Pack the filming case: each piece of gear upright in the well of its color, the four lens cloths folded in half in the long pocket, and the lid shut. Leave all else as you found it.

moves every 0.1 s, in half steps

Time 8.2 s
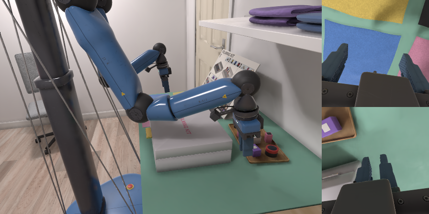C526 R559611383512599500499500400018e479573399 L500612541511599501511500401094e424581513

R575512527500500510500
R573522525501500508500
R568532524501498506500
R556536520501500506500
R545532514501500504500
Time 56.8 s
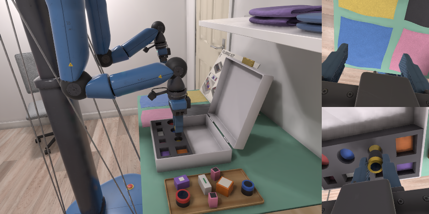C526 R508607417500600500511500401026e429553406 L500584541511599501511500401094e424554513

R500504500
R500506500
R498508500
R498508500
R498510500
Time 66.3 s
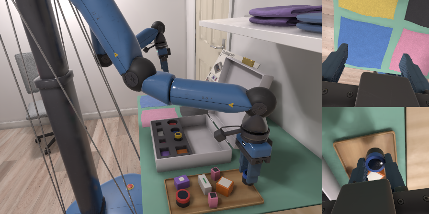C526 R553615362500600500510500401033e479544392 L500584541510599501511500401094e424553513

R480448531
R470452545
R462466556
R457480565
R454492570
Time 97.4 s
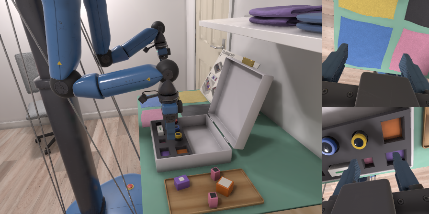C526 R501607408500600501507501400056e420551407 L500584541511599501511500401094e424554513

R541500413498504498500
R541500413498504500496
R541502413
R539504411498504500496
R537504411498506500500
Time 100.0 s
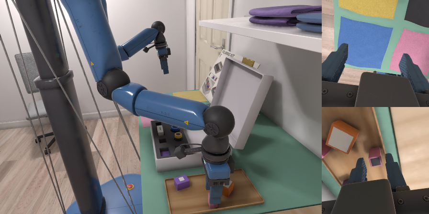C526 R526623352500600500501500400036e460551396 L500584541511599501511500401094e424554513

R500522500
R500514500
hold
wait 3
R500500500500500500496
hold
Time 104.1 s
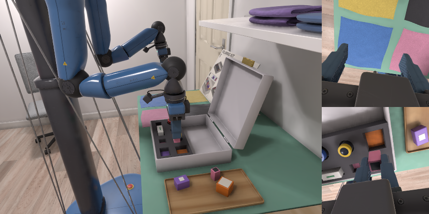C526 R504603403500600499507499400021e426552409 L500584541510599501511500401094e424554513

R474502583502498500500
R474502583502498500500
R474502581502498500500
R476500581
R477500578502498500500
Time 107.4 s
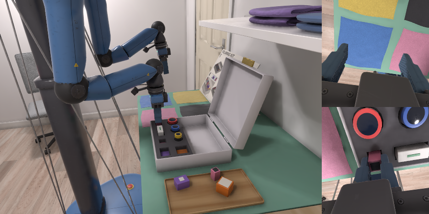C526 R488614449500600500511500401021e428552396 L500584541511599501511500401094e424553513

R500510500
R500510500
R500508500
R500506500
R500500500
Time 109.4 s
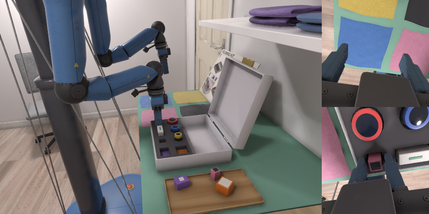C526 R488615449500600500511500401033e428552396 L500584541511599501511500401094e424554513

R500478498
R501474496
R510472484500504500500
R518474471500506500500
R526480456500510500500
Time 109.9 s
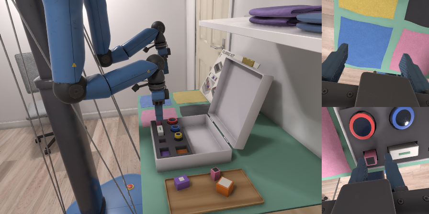C526 R490609446500600500509500400033e427552396 L500584541511599501511500401094e424554513

R532486443500514500518
R539492434500518500500
R542498429498522500500
R545502424498524500500
R547504422498524500500
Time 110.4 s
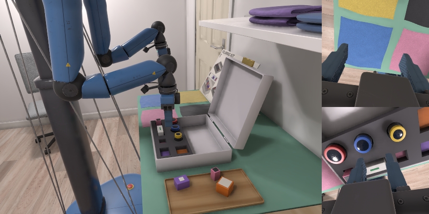C526 R501607427500600501491501400045e425552402 L500584541511599501511500401094e424554513

R547504420498524498500
R547502420498524498500
R547502422500524500500
R547502420500524500500
R547504420498524500500
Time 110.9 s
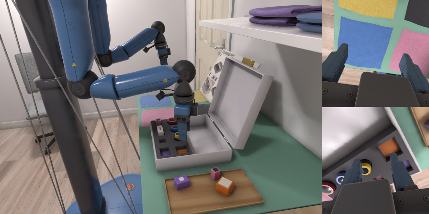C526 R513607408500600501470501405051e434553408 L500584541511599501511500401094e424554513

R547504422498524500500
R547502422498524498500
R545502420498524498500
R545502422498524500500
R544504427498522500500
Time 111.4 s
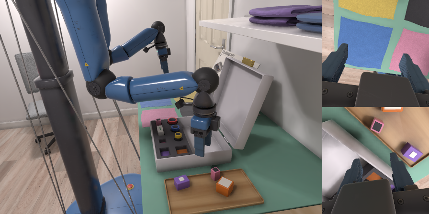C526 R525608386500600501449501414051e450553405 L500584541511599501511500401094e424554513

R541514433498516500500
R535524440498512500500
R527526453500508500500
R523522462500506498500
R518518469498504498500
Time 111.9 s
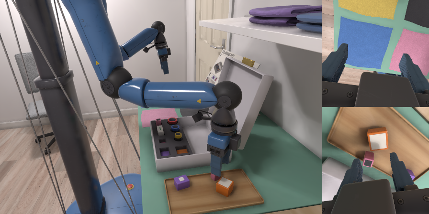C526 R536614369500600501438501421051e462551399 L500584541511599501511500401094e424553513

R513514478498504500500
R510510484
R508508487
hold
hold
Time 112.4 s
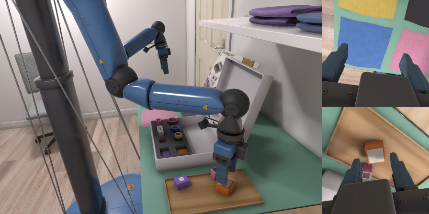C526 R538617364500600500437500422051e466550397 L500584541511599501511500401094e424554513

hold
hold
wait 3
R500504502500502500500
R498512502
R498520500500502498500
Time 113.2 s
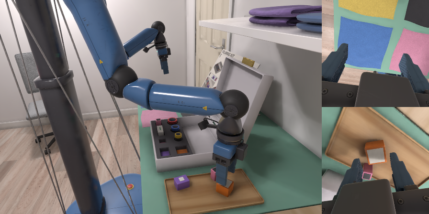C526 R538618365500600500436500423051e466550397 L500584541511599501511500401094e424554513

R498524500
R498528500500502500500
R500528500
R502520500
R500512500
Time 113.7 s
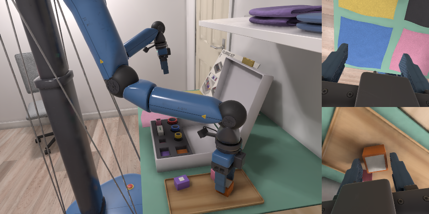C526 R538625365500600500435500424051e466550396 L500584541511599501511500401094e424554513

R500506500
hold
hold
hold
R500500500500500500496
hold
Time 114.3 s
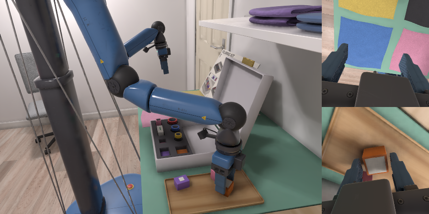C526 R538626365500600500435500424051e466549396 L500584541511599501511500401094e424554513

hold
R500498500500500500496
hold
R500500500500500500496
hold
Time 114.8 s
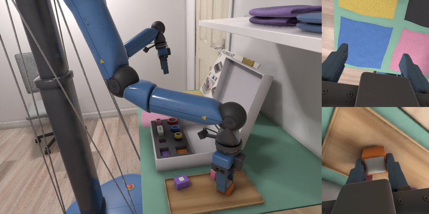C526 R538626365500600500435500424039e467549396 L500584541511599501511500401094e424553513

R500500500500500500496
hold
R500498500500500500496
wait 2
R498492500
R498484500
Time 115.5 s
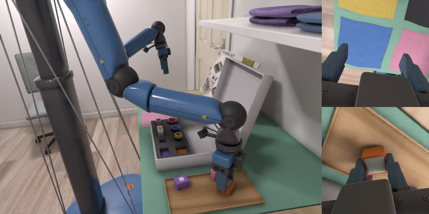C526 R538625365500600500435500424038e466550396 L500584541511599501511500401094e424554513

R500476500
R500466500
R498452502
R495442507500496500500
R485440519500488500500
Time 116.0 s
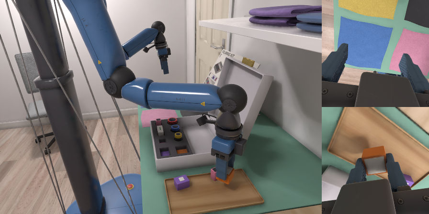C526 R537613366501600500437500422038e464550398 L500584541510599501511500401094e424553513

R473444532500478500500
R464464544502470502500
R461484550502466502500
R459496553500466500500
R459500553500466500500
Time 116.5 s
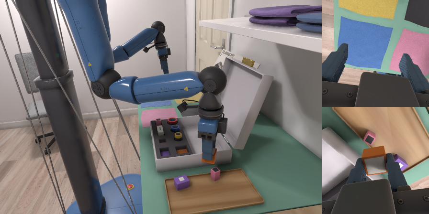C526 R527606379501600500463500407038e452553404 L500584541510599501511500401094e424554513

R459500553500464500500
R459500553500464500500
R459500551500466500500
R461500550502468500500
R464500546502470502500
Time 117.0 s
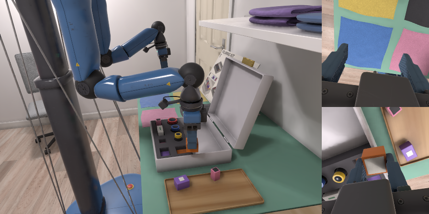C526 R517606391501600500492500400038e438554408 L500584541511599501511500401094e424554513

R468502541500472502500
R473508534500478500500
R480512525500486500500
R487512518500492500500
R492510511502494500500
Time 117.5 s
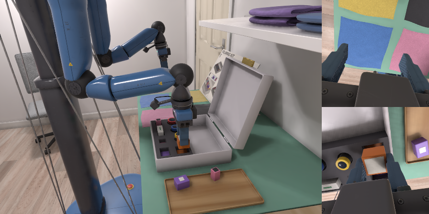C526 R510608400500600500510500401038e431553409 L500584541511599501511500401094e424554513

R495506505
R498502500500500500500
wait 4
R500500500
R498502500
R498504500
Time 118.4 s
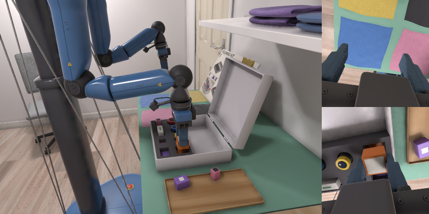C526 R510609401500600500511500401038e430553409 L500584541511599501511500401094e424554513

R498506498
R498508498
R498510500
R498510500
R500510500
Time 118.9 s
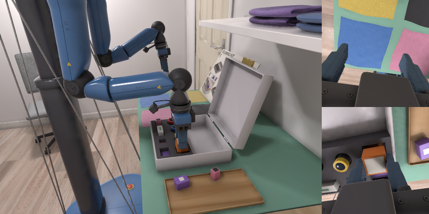C526 R509612400500600500511500401038e429553409 L500584541511599501511500401094e424554513

R500510500
R500510500
R500510500
R500510500
R500510500
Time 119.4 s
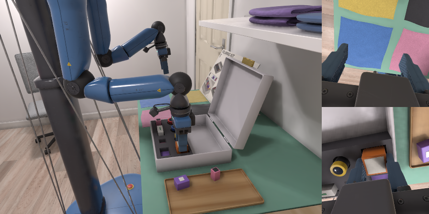C526 R509615400500600500511500401038e429553409 L500584541511599501511500401094e424554513

R500508500
R500508500
R500506500
R500504500
R500500500
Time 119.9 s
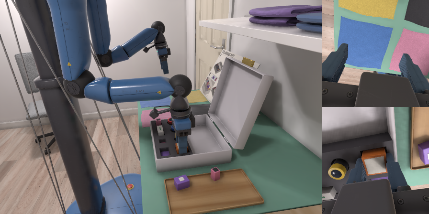C526 R509617400500600500511500401038e430553409 L500584541511599501511500401094e424553513

hold
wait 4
R500500500500500500511
hold
hold
hold
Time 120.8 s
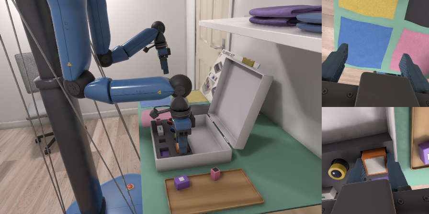C526 R509617400500600500511500401047e430553409 L500584541511599501511500401094e424554513

hold
hold
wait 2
R498488498
R497476496500498500500
R498466484500496500500
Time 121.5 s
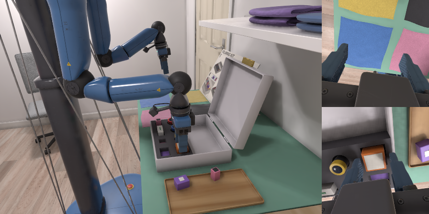C526 R509613400500600500512500401049e429553409 L500584541511599501511500401094e424553513

R497462466500494500500
R493478442500488500500
R491496425500484500500
R490506419500484502500
R490512421498484502496
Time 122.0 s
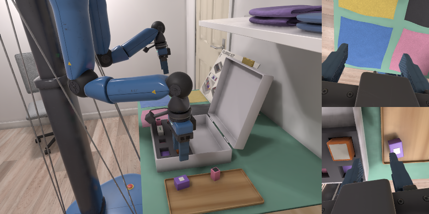C526 R507610382500600501524501403049e432553411 L500584541511599501511500401094e424554513

R492526432498486500500
R494536446498490500500
R495534466
R497524482498498500500
R499512492
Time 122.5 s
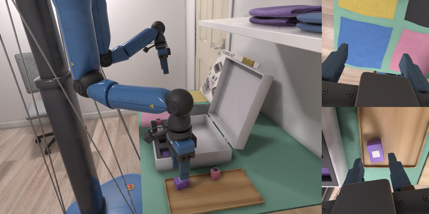C526 R505618371500600500530500405045e436553411 L500584541511599501511500401094e424554513

hold
hold
R500504502500500500497
R500512502
R502520500500498498500
R502524500
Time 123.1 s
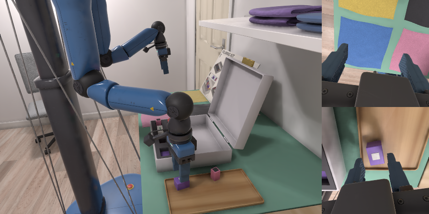C526 R506620371500600500531500405042e436553410 L500584541511599501511500401094e424554513

R500526500
R500524500
R500520500
R500514500
hold
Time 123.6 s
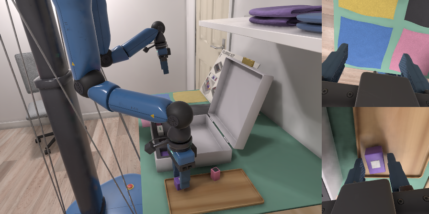C526 R506626371500600500531500405042e437554410 L500584541511599501511500401094e424554513

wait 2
R498500500500500500496
hold
R500500500
hold
R500500500500500500496
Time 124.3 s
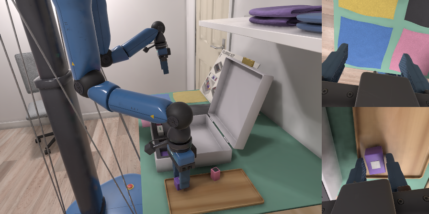C526 R506627371500600500531500405038e437554410 L500584541511599501511500401094e424554513

hold
R500498500500500500496
hold
R500500500500500500496
hold
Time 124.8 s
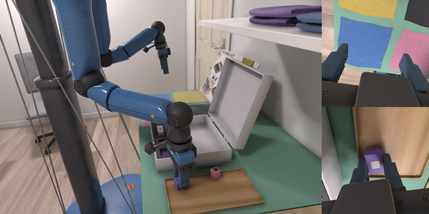C526 R506626371500600500531500405030e437554410 L500584541511599501511500401094e424553513

R500500500500500500496
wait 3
R500494500
R500488500
R500480500
R500476500
R500468500
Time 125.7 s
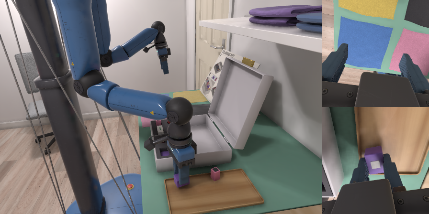C526 R506622371501600500531500405029e436553410 L500584541511599501511500401094e424554513

R498458502500498500500
R499450504500494500500
R497446509500488502500
R494450515500478502500
R493460519500470500500
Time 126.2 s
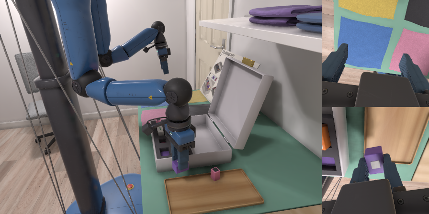C526 R505609373500600499541499409029e435553411 L500584541511599501511500401094e424553513

R493476523502466500500
R495490523502466500500
R495496523500466500500
R495498523500464500500
R497498523500464500500
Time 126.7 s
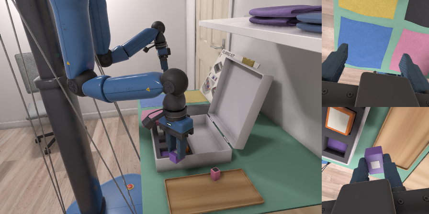C526 R503606380500600500568500427029e431553412 L500584541511599501511500401094e424554513

R497498523500464500500
R495498523500464500500
R493500523500466500500
R491500524500466500500
R487500524502464500500
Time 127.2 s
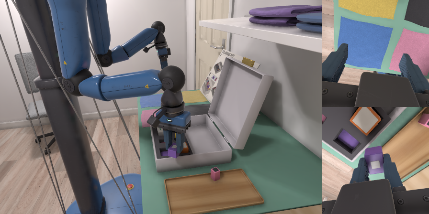C526 R502606386500600500589500454029e427552413 L500584541511599501511500401094e424554513

R484500525502464500500
R484502525500466500500
R484500525500466500500
R484500525500468500500
R485502522500470500500
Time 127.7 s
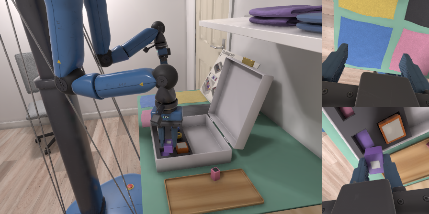C526 R498606393500600500599500486029e420551413 L500584541511599501511500401094e424554513

R487502518500474500500
R490502516500478500500
R492504515502482500500
R492508513502484500500
R492512511500488500500
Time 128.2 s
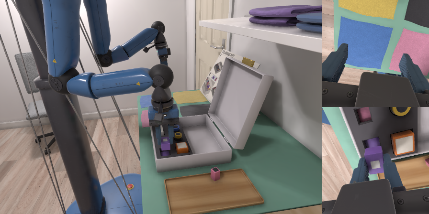C526 R495607397500600500600500505029e416550413 L500584541511599501511500401094e424554513

R495514509500492500500
R497512507500494500500
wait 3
R500500500
hold
R500502500
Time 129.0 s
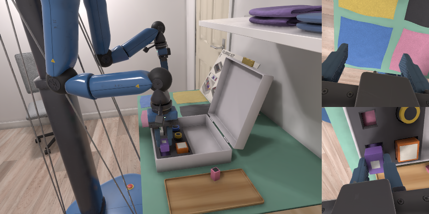C526 R494610399500600500599500511029e415550412 L500584541511599501511500401094e424554513

R500504500
R502506498
R502506498
R500508498
R500510500
